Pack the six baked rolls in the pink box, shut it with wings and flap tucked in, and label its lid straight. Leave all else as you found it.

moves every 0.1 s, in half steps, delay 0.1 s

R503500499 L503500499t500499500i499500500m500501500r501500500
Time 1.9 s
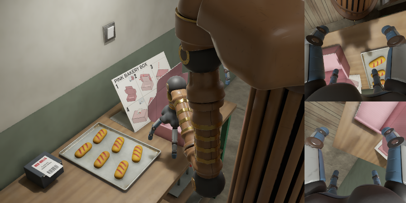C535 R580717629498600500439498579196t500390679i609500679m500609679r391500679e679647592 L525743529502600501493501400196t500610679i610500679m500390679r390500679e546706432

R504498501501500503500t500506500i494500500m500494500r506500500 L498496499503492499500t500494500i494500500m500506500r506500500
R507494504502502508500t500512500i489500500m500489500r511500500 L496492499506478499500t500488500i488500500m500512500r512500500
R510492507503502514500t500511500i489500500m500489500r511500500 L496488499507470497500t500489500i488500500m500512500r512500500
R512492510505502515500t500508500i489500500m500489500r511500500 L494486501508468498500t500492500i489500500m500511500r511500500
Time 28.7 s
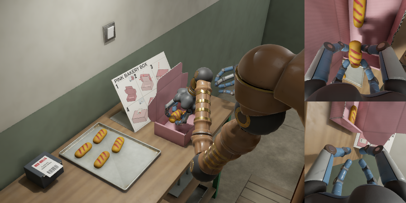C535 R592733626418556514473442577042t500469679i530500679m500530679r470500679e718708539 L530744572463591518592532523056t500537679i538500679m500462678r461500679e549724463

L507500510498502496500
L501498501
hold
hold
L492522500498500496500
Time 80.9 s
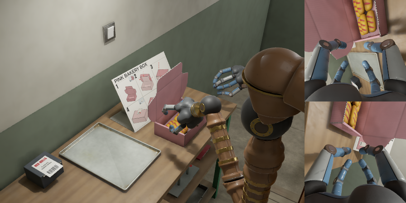C535 R588733621418556510469442575042t500469679i530500679m500530679r470500679e720708540 L526724539460567562585552499079t500549679i549500679m500451679r451500679e586736414

B471483529
B485491515
hold
hold
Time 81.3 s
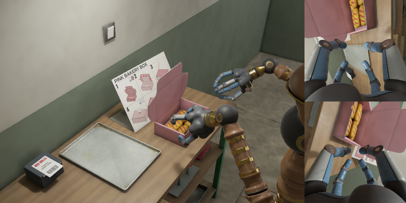C535 R588732610417555503464441572042t500469679i530500679m500530679r470500679e723708542 L534723523454566559584553507079t500549679i549500679m500451679r451500679e601736405

hold
hold
hold
hold
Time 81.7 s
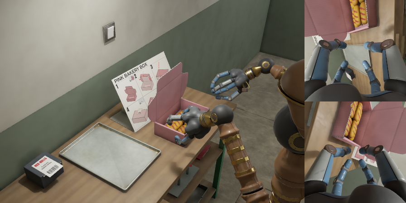C535 R584733611417556503463442572042t500469679i530500679m500530679r470500679e722708542 L530724524454567558585552507079t500549679i549500679m500451679r451500679e600736405

hold
hold
hold
R489484509502490496500 L484488506497512500500t500499500i498500500m500502500r501500500
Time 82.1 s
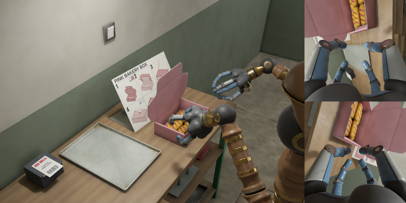C535 R586733611417556503463442572042t500469679i530500679m500530679r470500679e723708542 L532723524454567559585553506079t500549679i549500679m500451679r451500679e601736405

R480468519505482491500 L470476517492526499500t500493500i493500500m500507500r507500500
R470458527504476486500 L459474523490532498500t500488500i487500500m500512500r512500500
R466456531506474485500 L455474524490534498500t500488500i487500500m500512500r512500500
R467452532507474486500 L455470524490536498500t500488500i488500500m500512500r512500500
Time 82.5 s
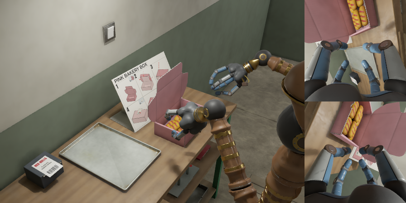C535 R582728615421561494451443566042t500469679i530500679m500530679r470500679e719699555 L527720528464570562585552491066t500542679i543500679m500457679r457500679e586736410

R469450531507472486500 L458468522490536498500t500497499i495500498m500505498r505500498
R469450531506472485500e438414579 L457468520490536498500t500498500i497500500m500502500r502500500
R467452530506474485500e432414572 L457468523489536499500t500499500i498500500m500502500r501500500
R467452530507474486500e423418561 L457470523489536499500t500496499i495500499m500505499r505500499
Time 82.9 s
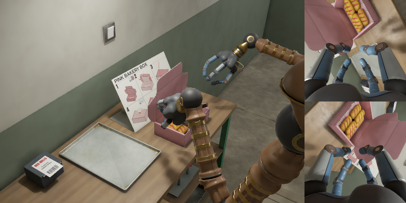C535 R575718622431570481432447550042t500469679i530500679m500530679r470500679e707681574 L518714534481575563579550464048t500534679i533500678m500467678r467500678e561731417

R466454531507472486500 L458470524489536496500t500498500i498500500m500502500r502500500
R462458529507474484500 L456470526490534498500t500498499i497500499m500502499r502500499
R455468527507474484500 L455476530490534498500t500498499i497500499m500503499r502500499
R444482526507474486500 L452486539490536498500t500500501i501500501m500500501r500500501
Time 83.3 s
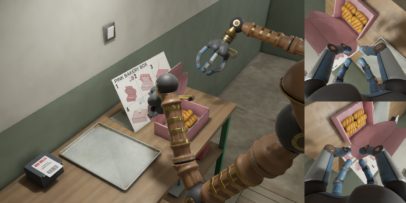C535 R567709629445578471418453532042t500469679i530500679m500530679r470500679e689663585 L509708540498581559567545441042t500531678i530500678m500469678r469500678e538720425

R433496522507476486500 L451496548490534498500t500501501i502500501m500499501e419430543
R433506516507480486500 L455504553492532499500
R444508510507482489500 L458508550493528498500
R461506506506488492500 L468506540496522498500
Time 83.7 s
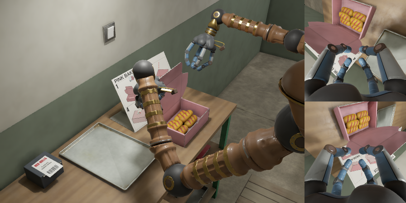C535 R554708634459584465409461513042t500469679i530500679m500530679r470500679e660650588 L498708551514585550549538422042t500531679i530500679m500470679r469500679e521705434

R475504505505492493500 L482504528498514501500
R490500500 L495502512498506501500
R499500496
R506500498 L502498499
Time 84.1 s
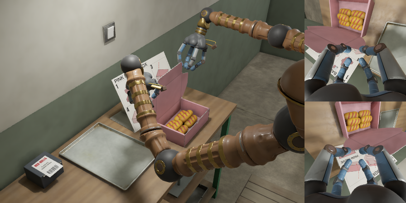C535 R546709636465586463407465505042t500469679i530500679m500530679r470500679e643644584 L493709557521587545539535415042t500531679i530500679m500469679r469500679e515697440

L502498499
hold
hold
R503498495
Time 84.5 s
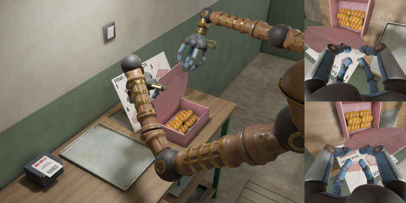C535 R547709636465587464407465506042t500469679i530500679m500530679r470500679e643644584 L494709557521587545539535415042t500531679i530500679m500469679r469500679e515697440

R505498493
hold
hold
hold
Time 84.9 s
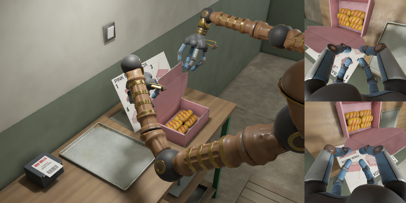C535 R547709636465587464407465506042t500469679i530500679m500530679r470500679e644644584 L494709557521587545540535415042t500531679i530500679m500469679r469500679e515697440

R501510486 L508512504
R502522480 L515524511
R500526482 L515526511501502502500
R497522484 L510520510
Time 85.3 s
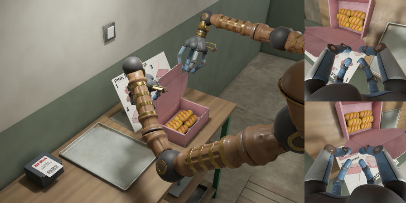C535 R547713634465587464406465506042t500469679i530500679m500530679r470500679e646647584 L495713559521587545539535415042t500531679i530500679m500469679r469500679e517698441

R494520484 L509520508
R494520484e481502492 L508520506
R494518487 L509520508
R495514488 L509518508
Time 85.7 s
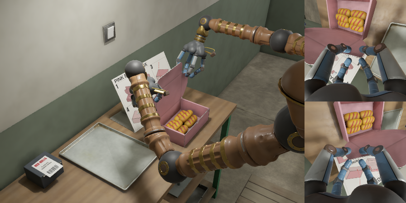C535 R545718632465587464407465506042t500469679i530500679m500530679r470500679e646649584 L497718562521587546539536415042t500531679i530500679m500469679r469500679e519700441

R500510490 L505510503
L502502499
hold
hold
R502498496
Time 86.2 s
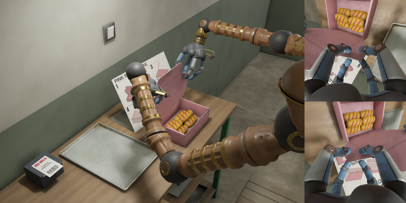C535 R545720631465587464407465506042t500469679i530500679m500530679r470500679e646650583 L498720563521587546539536415042t500531679i530500679m500469679r469500679e520700441

hold
L500496497
hold
L502496499
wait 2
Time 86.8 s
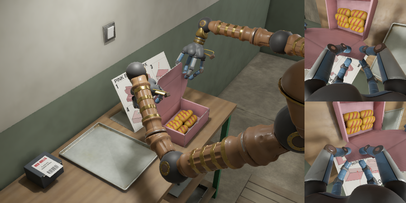C535 R545720631465587464407465506042t500469679i530500679m500530679r470500679e646650583 L498720563521586546539536415042t500531679i530500679m500469679r469500679e520700441

hold
Rt500505500i496500500m500496500r504500500 Lt500495500i495500500m500505500r506500500
hold
Rt500505500i495500500m500495500r505500500 Lt500495500i495500500m500505500r506500500
Rt500505500i495500500m500495500r505500500 Lt500495500i494500500m500505500r506500500
Rt500505500i495500500m500495500r505500500 Lt500495500i494500500m500505500r506500500
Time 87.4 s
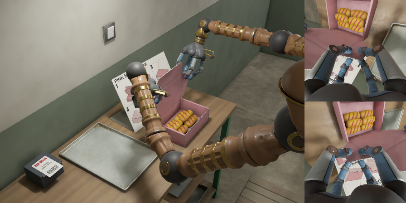C535 R545720631465587464407465506033t500474679i526500679m500526679r474500679e646650583 L498720563521586546539536415032t500526679i526500679m500474679r474500679e520700441

Rt500505500i495500500m500495500r505500500 Lt500495500i494500500m500505500r506500500
Rt500505500i495500500m500495500r505500500 Lt500495500i494500500m500506500r506500500
Rt500505500i495500500m500495500r505500500 Lt500495500i494500500m500506500r506500500
Rt500505500i495500500m500495500r505500500 Lt500495500i493500499m500506500r507500499
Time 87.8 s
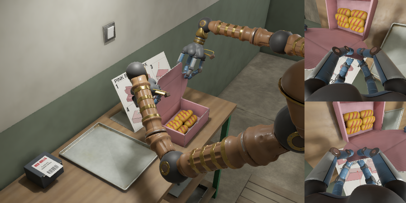C535 R545720631465587464407465506021t500480679i521500679m500521679r479500679e646650583 L498720563521586546539536415020t500519679i519500680m500480679r481500680e520700441

Rt500505500i494500500m500494500r506500500 Lt500495500i498500499m500506500r507500499
Rt500505500i494500500m500494500r501500500 Lt500495500m500506500r502500499
Rt500505499i499500499m500494499r500500499 Lt500495500m500507500
Rt500505500m500494500 Lt500500499m500507499
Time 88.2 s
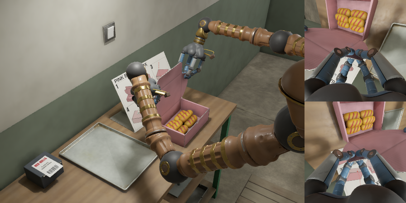C535 R545720631465587464407465506008t500487679i516500680m500514679r483501680e646650583 L498720563521587546539536415007t500513679i517501680m500487680r485499680e520700441

Rt500502498i494501497m500495497r506499497 Lt500496497i494499497m500506496r508501496
Rt500507495i485501493m500487492r515499493 Lt500491494i486499492m500514490r516501491
Rt500513491i478501488m501480486r522499488 Lt500485492i479499488m500520486r523501487
Rt500515491i477501486m501478485r521499487 Lt500485491i479499488m500523485r523501486
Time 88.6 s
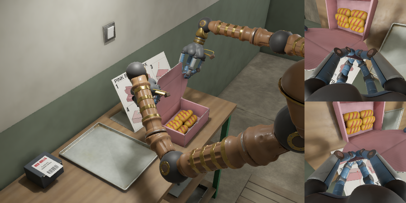C535 R545720631465587464407465506003t500489678i514499679m499511679r485501678e646650583 L498720563521587546539536415003t500512678i515501678m500489679r487499679e520700441

Rm501479486r519498488 Li481498489
Ri479502487 Li482498489m500523485r522502486
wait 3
R508496491500514500500 L509496492500486500500
R514496486500528500500 L517496489500472500500
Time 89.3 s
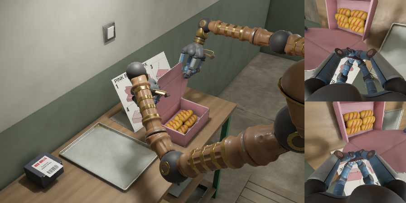C535 R545720631465587464407465506002t500490678i512499678m499511678r487501678e646650583 L498720563521586546539536415002t500511678i512501678m500489679r488499679e520700441

R520498481501534502500 L522496489500466500500
R519498479500536503500m502479486r518496489 L524498491500464500500e522524492
R515496477498536501500e559522503 L525500495500464500500i483496489m499523484r522503486e522522495
R508498475498536501500e552516501 L524500498500464500500
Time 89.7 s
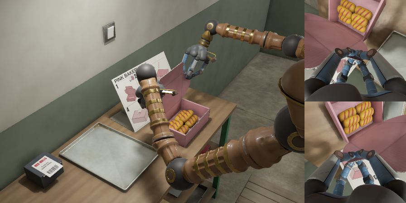C535 R548720628458587474411465528001t500490678i512499678m500511678r487502678e664658586 L501719561509587549558536427002t500511678i513502678m500490679r488498679e525707438

R504498473498536501500 L526500500500464500500
R504500471498534501500 L528500503500464500500
R505500465500534503500i480503488m503479486 L532500505503464500500
R504500463501536504500 L535500505505466503500
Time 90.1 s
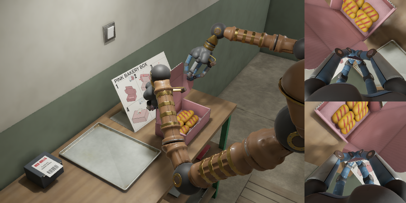C535 R550720624452587487422465552001t500490678i511499678m499511678r487501678e677661586 L505720560495587550576535446001t500511678i512501677m499490679r488499679e532711438

R502500462501534507500i479500487m505479486 L536502506505466506500i485496491r522503486
R501504460502534509500e534526488 L538504508505466506500
R503506459505532512500i480500487m507478486 L539506507508466506500i482500488
R506508456506530513500 L542508504512468511500
